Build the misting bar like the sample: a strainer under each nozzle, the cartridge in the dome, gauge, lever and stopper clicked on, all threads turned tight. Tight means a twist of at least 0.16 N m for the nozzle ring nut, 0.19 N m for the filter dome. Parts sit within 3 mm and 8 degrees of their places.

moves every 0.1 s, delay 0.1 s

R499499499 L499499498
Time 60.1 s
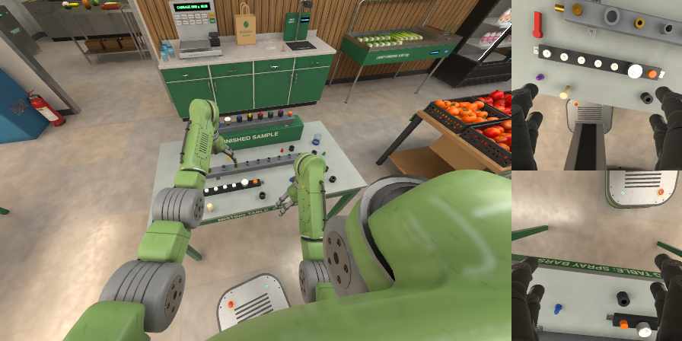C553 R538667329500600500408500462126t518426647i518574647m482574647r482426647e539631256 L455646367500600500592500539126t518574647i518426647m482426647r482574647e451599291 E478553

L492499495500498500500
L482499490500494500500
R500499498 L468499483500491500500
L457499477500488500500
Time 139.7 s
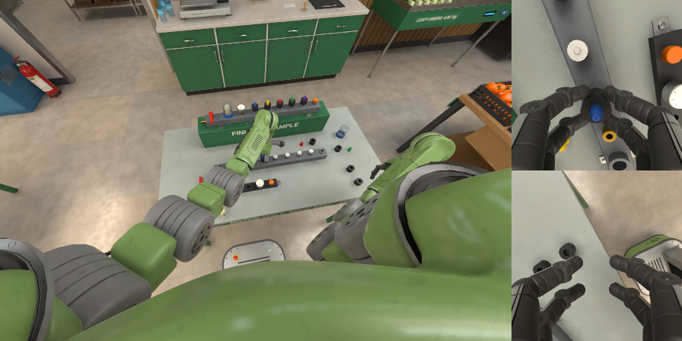C563 R626668322500600500472500404029t518477647i518522646m482522647r482478647e570627274 L506685364499600500482500402012t518513646i518485646m482486646r482514646e474614293 E490562

L499498499500548499500t500496498i500508497m500508497r500492496
L499498498500556500500t500494498i500509497m500508497r500490496
L499498498500558500500t500492497i500512495m500512495r500486494
L499498498500558500500t500490496i500516494m500515494r500483493
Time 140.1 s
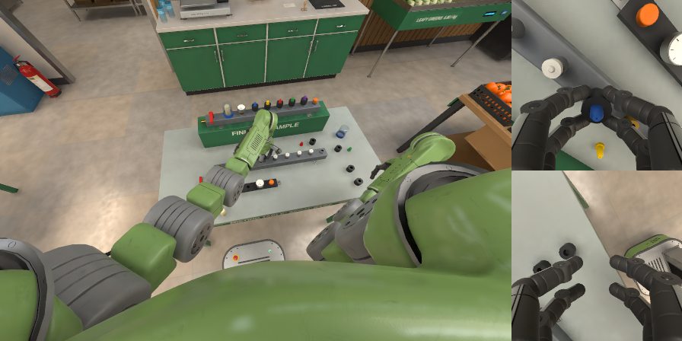C563 R626667322500600500472500404029t518477647i518522646m482522647r482478647e570627273 L506685364500600500422500438012t518513646i518486646m482486646r482514646e474614293 E490562

L499498498500557500500i500516493m500516493
L500498498500557500500i500515494m500515494r500484493
L500498498500558500500t500492496i500513494m500513494r500486494
L499498498500557499500t500493497i500512495m500511496r500487495
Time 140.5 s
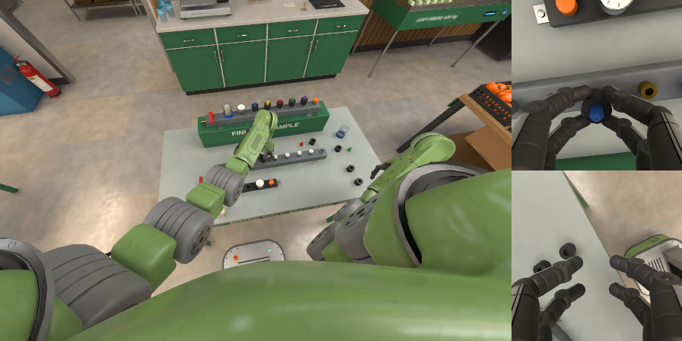C563 R626668322500600500472500404029t518477647i518522646m482522647r482478647e570627273 L506685364500600500400500508010t519512646i518486646m482487646r482513646e474614293 E490562

L499498498500557499500i500511495m500510496r500488495
L499498498501558500500r500487494
L499498498501558500500e501500501
L499498498500557500500
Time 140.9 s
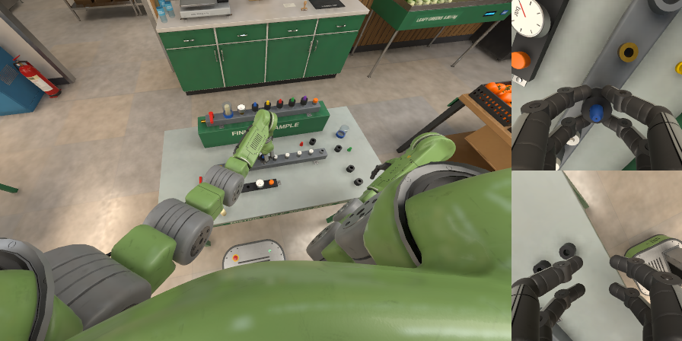C563 R626667322500600500472500404029t518477647i518522646m482522647r482478647e570627273 L506685364500600500452500588010t519513646i518486646m482487646r482514646e474614293 E490562

L499498498500557500500
L499498498500557500500t499492497i500513495m500512495r500485494
L499498498500557500500
L499498498500558500500
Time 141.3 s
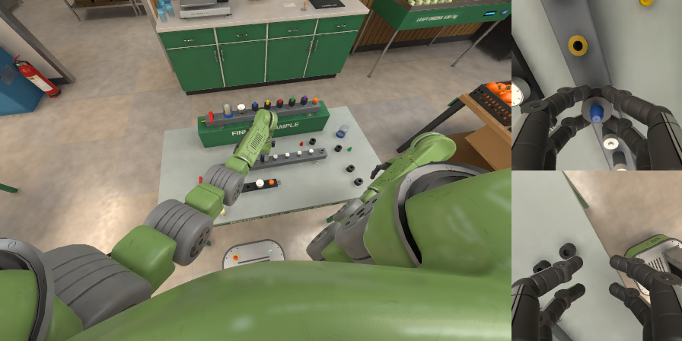C563 R626667322500600500472500404029t518477647i518522646m482522647r482478647e570627273 L506685364500600499535501594010t519513646i518486645m482487646r482514646e474612294 E490562

Re501499501 L499498498501558500500e501502501
L499498498501557499500
L499498498500557500500t500493497i501512495m501511495r501486494
L499498498500557500500i501512495m501511496r501487495
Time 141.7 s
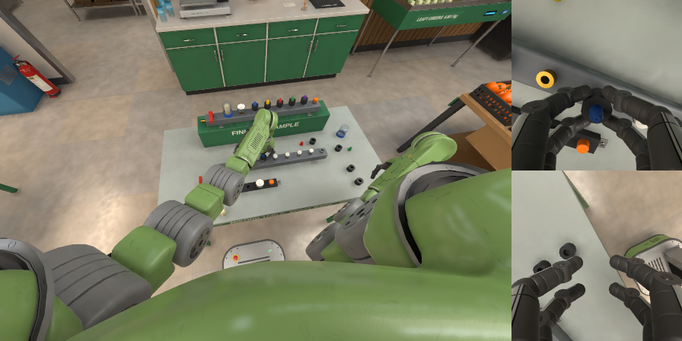C563 R626667322500600500472500404029t518477647i518522646m482522647r482478647e570626273 L506685364500600500590500544010t519513646i518486646m482487646r482514646e474613293 E490562

L499498498500558500500i501511495m501510496r501487495
L499498498500558500500t499493497i501511495m501510496r501487495
L499498498500557500500i501511495m501510496r501487495
L499498498500557500500i501511495m501510496r501487495
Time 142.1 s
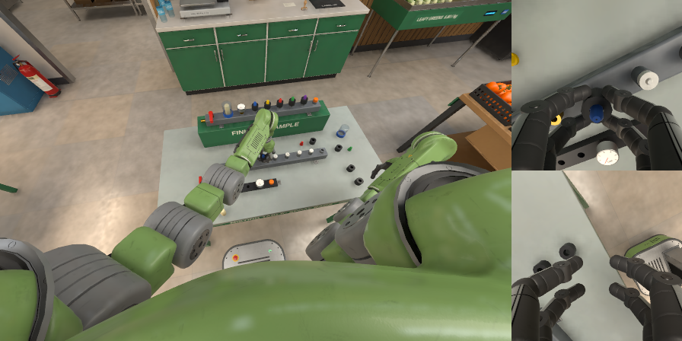C563 R626667322500600500472500404029t518477647i518522646m482522647r482478647e570626273 L506685364499600500586500450011t519513646i518486646m482487646r482514646e474611294 E490562

L499498498500554499500t500495498i501509497m501508497r501490496
L499498498500535499500t500498499i500503499m500503499r500497499
L499498498500514500500t500501500i500499500m500499500r500501500
Lt500501500i500499500r500501500
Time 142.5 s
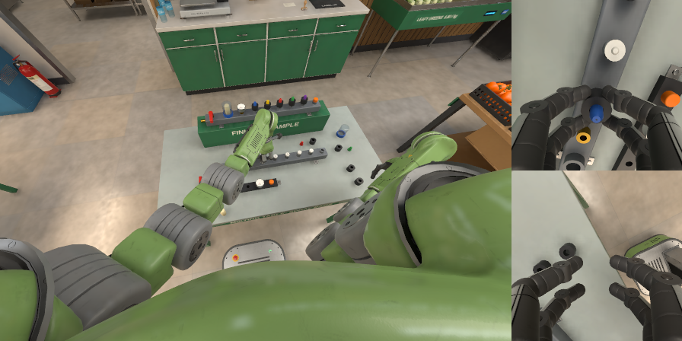C563 R626667322500600500472500404029t518477647i518522646m482522647r482478647e570626273 L506685364500600500542500409011t519513646i518485646m482486646r482514646e474610294 E490562

Lt500502500i500499500m500498500r500502500
Lt500503500i500498500m500498500r500502500
Lt500506500i500496500m500495500r500505500
Lt500506500i500494500m500494500
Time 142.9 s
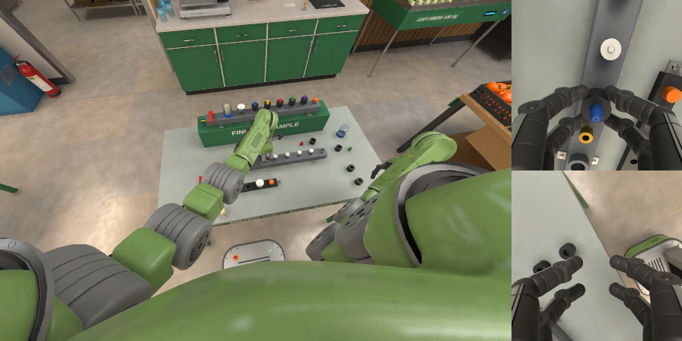C563 R626667322500600500472500404029t518477647i518522646m482522647r482478647e570626273 L506685364500600500539500408017t519516646i518483646m482483646r482517646e474610294 E490562

hold
Li500498500m500498500r500502500
L499499499500484500500
L499499499500462500500
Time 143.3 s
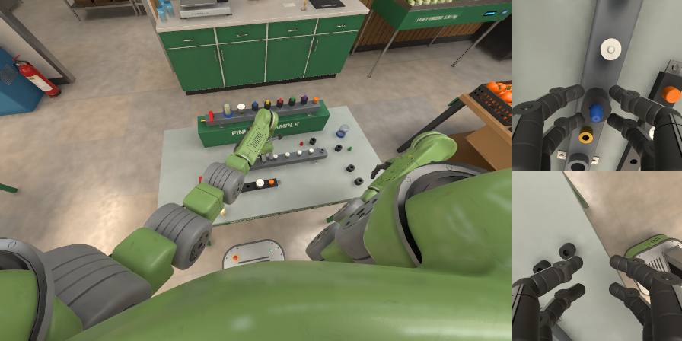C563 R626667322500600500472500404029t518477647i518522646m482522647r482478647e570626274 L506685364500600500542500409027t519521646i518478646m482478646r482521646e474610294 E490562

L499499498500449500500t500500501
L499499498500446500500
L499499498500446500500
L499498499500446500500
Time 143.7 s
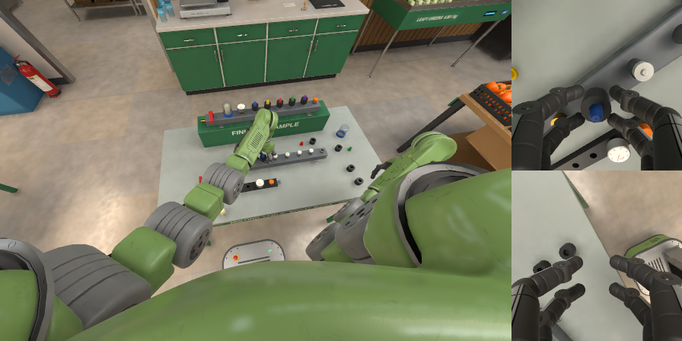C563 R626667322500600500472500404029t518477647i518522646m482522647r482478647e570626274 L506685364500600499596500472027t519521647i518478646m482479646r482521646e474611294 E490562

L499499499500445500500
L499499499501445500500
L498500498500446501500
L499499498500446500500
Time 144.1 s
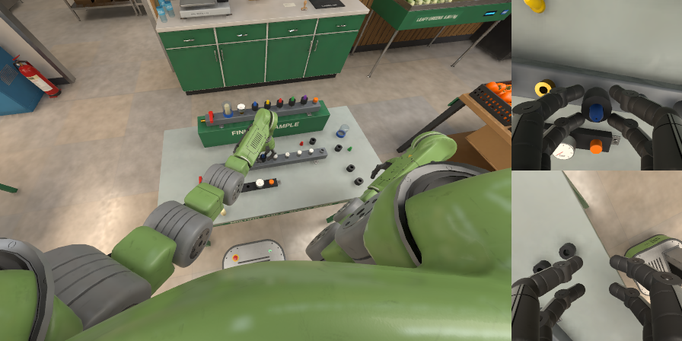C563 R626667322500600500472500404029t518477647i518522646m482522647r482478647e570626273 L506685364500600500590500543027t519521647i518478646m482479646r482521646e474612294 E490562

L499498498500446500500
L499499498500446500500
L499499499500446500500
L499499498500446500500
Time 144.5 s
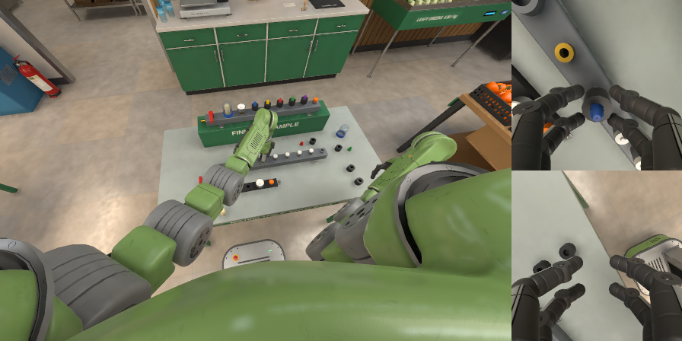C563 R626667322500600500472500404029t518477647i518522646m482522647r482478647e570626274 L506685364500600500521500598027t519521647i518478646m482479646r482521646e474613294 E490562

L499498499500446500500
L500499499500446500500
L499499499500445500500
L499499498500445500500
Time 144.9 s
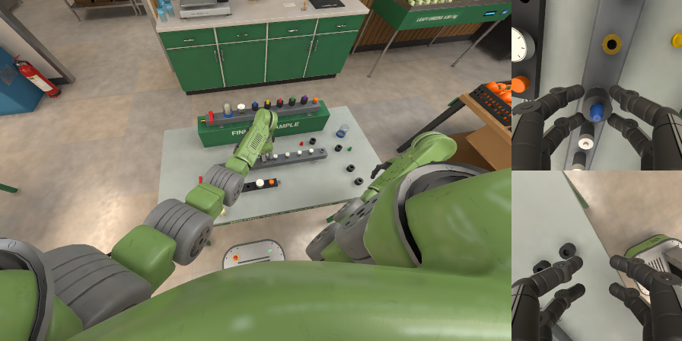C563 R626667322500600500472500404029t518477647i518522646m482522647r482478647e570626274 L506685364500600500451500587027t519521647i518478646m482479646r482521646e474613293 E490562

L499499498500446500500
L499499498500446500500
L499499499500446500500
L499499499500446500500
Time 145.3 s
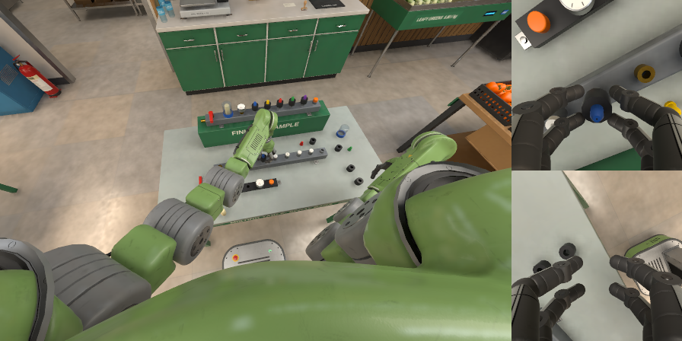C563 R626667322500600500472500404029t518477647i518522646m482522647r482478647e570626274 L506684364500600500401500513027t519521647i518478646m482479646r482521646e474614293 E490562

L499499499500446500500
L499499498500446500500
L499499498500446500500
L499499499500446500500t500498500
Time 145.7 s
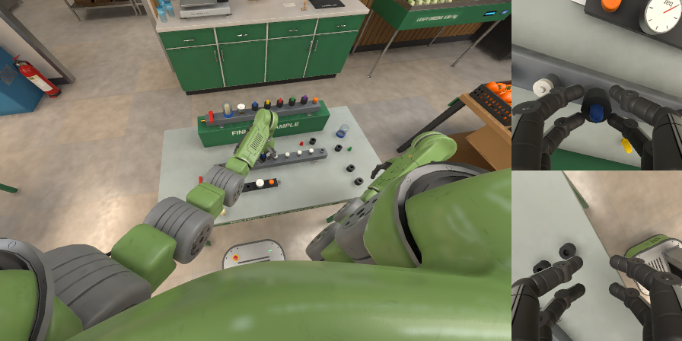C563 R626667322500600500472500404029t518477647i518522646m482522647r482478647e570626274 L506685364500600500423500436027t519521647i518478646m482479646r482521646e474614293 E490562

L499499499500445500500t500495500i500504501m500504501r500496501
L499499498500446500500t500495500
L499499498501462500500t500495500i500504500m500504500r500496500
L499499498501484500500t500499499i500503499m500503499
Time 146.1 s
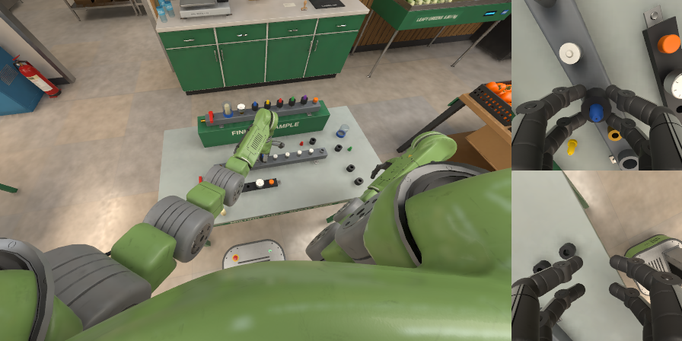C563 R626667322500600500472500404029t518477647i518522646m482522647r482478647e570626273 L506684364499600500485500401019t519516647i518481647m482482647r482518647e474614293 E490562

L499499498500501500500t500492497i500512496m500512496r500488496
L499499499500510500500t500486494i500521491m500521491r500479491
L499499499500526500500t500486494i500521491m500521491r500479491
L499498498500545499500t499489495i500518492m500516493r500483492
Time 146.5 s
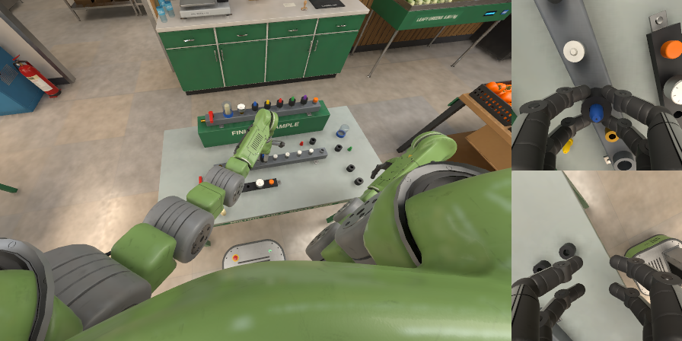C563 R626667322500600500472500404029t518477647i518522646m482522647r482478647e570626273 L506685364499600500469500405009t519511645i518486645m482488645r482512645e474614293 E490562

L500498498500555499500t499491496i500517493m500514494r500485494
L500498498500557500500
L500498498500558500500t499490496
L500498498500558500500t499491496i500516493m500513494
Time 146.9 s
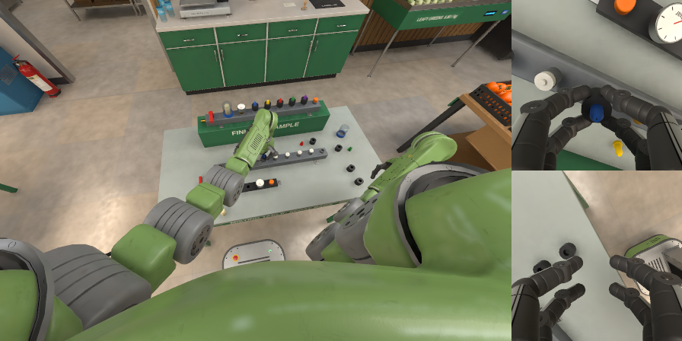C563 R626667322500600500472500404029t518477647i518522646m482522647r482478647e570626273 L506685364500600500413500451009t519511645i518486645m482488645r482512645e474614293 E490562

L499498498500557500500i500514494m500512495r500487494
L499498498500557499500t499493497i500513495m500511496r500488495
L499498498500558499500i500512495m500510496r500489495
L499498498501558500500m500509496
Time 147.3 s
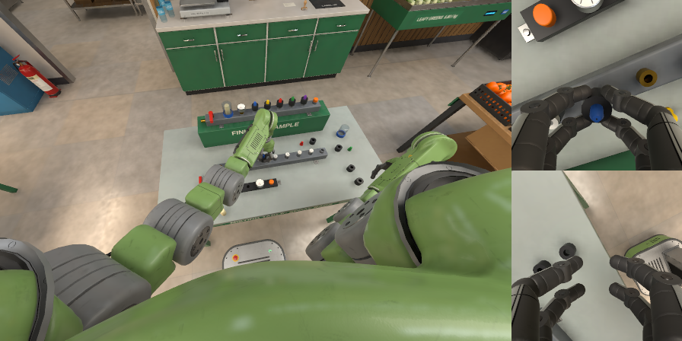C563 R626667322500600500472500404029t518477647i518522646m482522647r482478647e570626273 L506685364500600500406501535010t519512645i518486646m482488645r482512645e474613293 E490562

L499498498501558500500t499494498r500490496
L499498498500558500500i500511496
L499498498500557500500m500508497e501498502
L499498498500557500500i500510496m500507497r500491496
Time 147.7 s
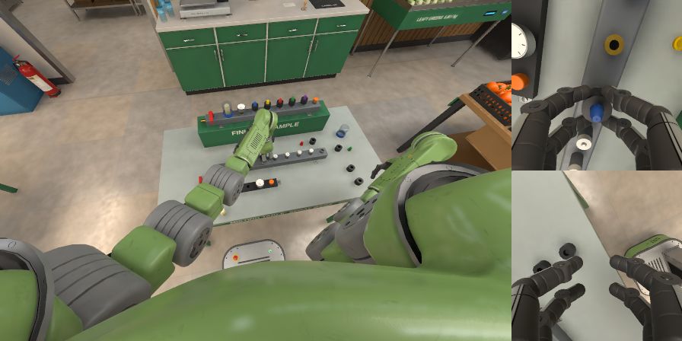C563 R626666322500600500472500404029t518477647i518522646m482522647r482478647e570626273 L506685364500600500477500597010t519512646i518486646m482488645r482513645e474613293 E490562

L499498498500558500500t499494498r500491497
L499498498500557500500t499495498i500509497m500506498r500492497
L499498498500557499500i500508497
L499499498500558499500m501505498r501493497
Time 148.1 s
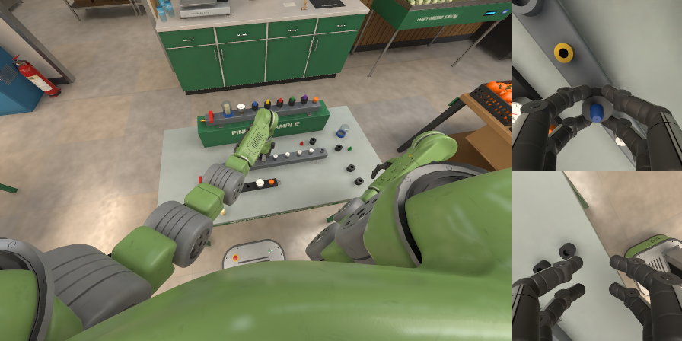C563 R626666322500600500472500404029t518477647i518522646m482522647r482478647e570626273 L506684364500600499550501587011t519512646i518486646m482488645r482513646e474612294 E490562

L499499498500558500500t499496498i501507497m501505498
L499498498501557500500m501504498r501494497e501499501
L499498498500557500500r501494498
L499498498500558500500t499495498i501509496m501506497r501492497
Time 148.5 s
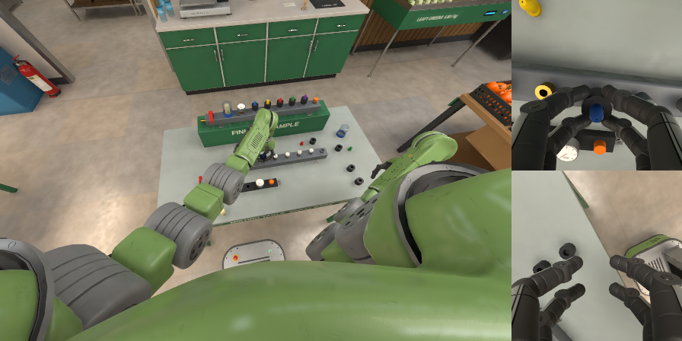C563 R626666322500600500472500404029t518477647i518522646m482522647r482478647e570626273 L506684364499600500600501507011t519512646i518485646m482487645r482513645e474611294 E490562

L499498498500558499500t499493497i501512495m501509496r501489496
L499498498500557499500t499492496i501514494m501511495r501488495
L499498498500557500500m501511496e501497502
L499498498500557500500t499493497i501512495m501510496r501490496
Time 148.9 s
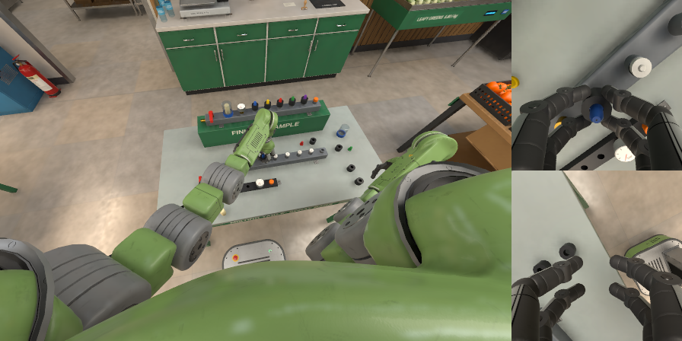C563 R626666322500600500472500404029t518477647i518522646m482522647r482478647e570626273 L506685363500600500577500436010t519512645i518486645m482488645r482512645e474610294 E490562

L499498499500542500500t500497499i500506498m500504498r500495498
L499498499500519500500t500501500i500499500m500499500r500501500
Lt500501500r500501500
Lt500502500i500498500m500498500r500502500
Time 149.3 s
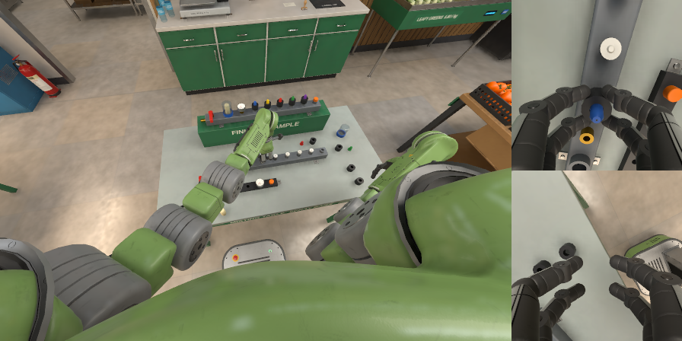C563 R626666322500600500472500404029t518477647i518522646m482522647r482478647e570626274 L506684364499600500537500407013t520513645i518484646m482487645r482514646e475609294 E490562

Lt500503500i500498500m500498500r500502500
Lt499504500i500496500m500496500r500504500
Lt499507500i500494500m500493500r500506500
Lt499507501i500496501m500493501r500507501
Li500498501m500496501r500505501
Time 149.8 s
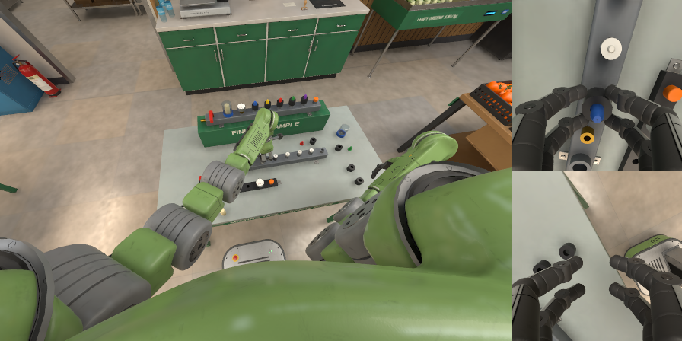C563 R626666322500600500472500404029t518477647i518522646m482522647r482478647e570626274 L506684364499600500538500407024t519519645i518479646m482481645r482519646e475609294 E490562

L499499498500490500500t500502501r500502501
L499499498500467500500
L499499498501450500500t500499500
L499499498501445500500
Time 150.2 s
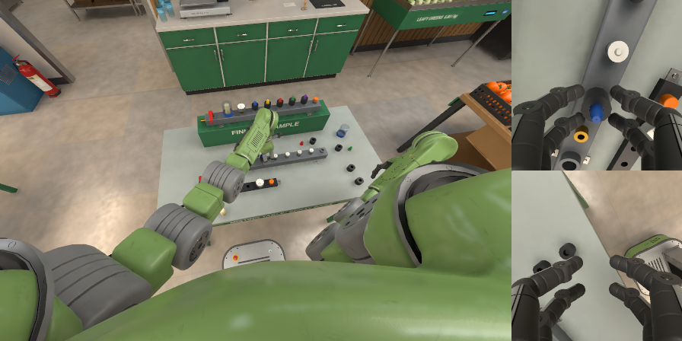C563 R626666322500600500472500404029t518477647i518522646m482522647r482478647e570626274 L506684364499600499557500418028t519522646i518478647m482479646r482522647e475609294 E490562

L499499498500444500500
L499499499500443500500
L499500499500443500500
L499499499500443500500
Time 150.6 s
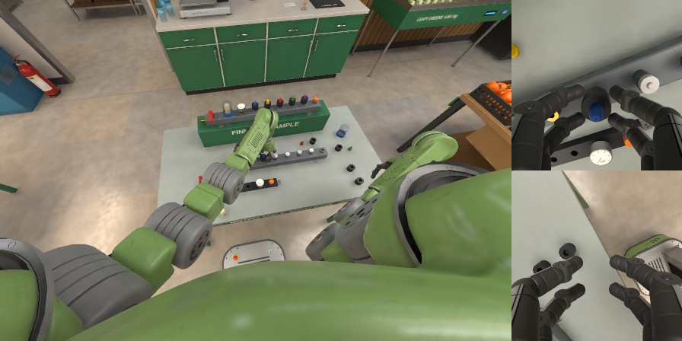C563 R626666322500600500472500404029t518477647i518522646m482522647r482478647e570626274 L506684364500600499600500500027t519521646i518478647m482479646r482522647e474611294 E490562

L499498499500444500500
L499499498500444500500
L499499498500443500500
L498500498500443500500
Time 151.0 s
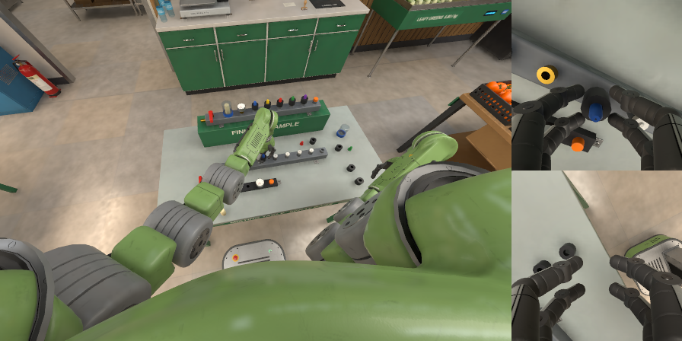C563 R626666322500600500472500404029t518477647i518522646m482522647r482478647e570626274 L506684364500600499574500568027t519521646i518478647m482479646r482522647e474612294 E490562

L499499499500444500500
L499499498500444501500
L499498498500443501500
L499499498500444500500
